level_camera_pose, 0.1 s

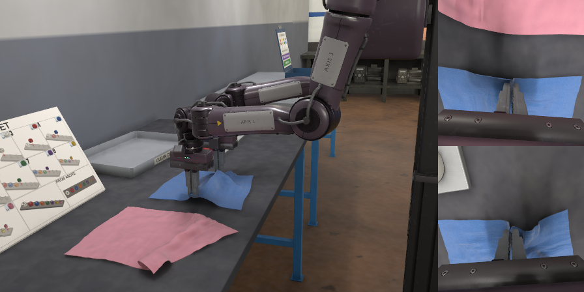R -12 451 1302, 0 100 0, 93 0 -37, 4. L -86 452 1116, 0 100 0, -93 0 37, 4. Base. Camera 1280, -1 28 96, 100 3 0
R497613575500600500593500463004 L478613529500600500407500537004 B500500500

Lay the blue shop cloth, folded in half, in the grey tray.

R497612576500600500593500463005 L478612529500600500407500537006
